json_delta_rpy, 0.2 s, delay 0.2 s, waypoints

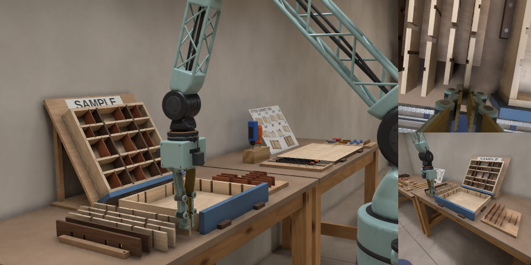R 626 55 58, -1 0 -100, 3 -100 0, 8. Camera -177 1108 477, 58 -81 -12, -82 -58 -2

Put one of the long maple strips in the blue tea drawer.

{"arm": {"position": {"x": 0.0, "y": 0.0, "z": -8.0}, "rotation": {"roll": 0.0, "pitch": -0.5, "yaw": 0.0}, "grip": 0.00}}
